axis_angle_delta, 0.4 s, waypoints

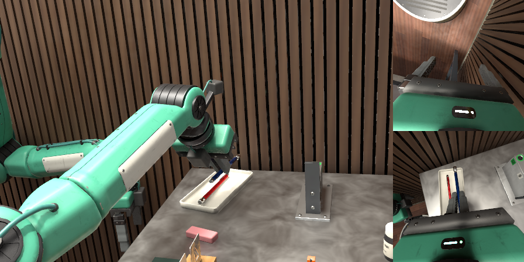R 600 151 890, 25 57 -78, 94 -35 4, 6. L 359 250 685, 0 0 -100, 0 100 0, 110. Camera 679 -679 1244, -14 94 -31, 99 11 -10

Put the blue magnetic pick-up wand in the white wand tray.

right position: -0.3 -0.1 -2.4; rotation: 0.58 0.47 -0.66 3.9; gripper: 0.0
left position: 0.0 0.0 0.0; rotation: 0.67 -0.74 -0.04 0.1
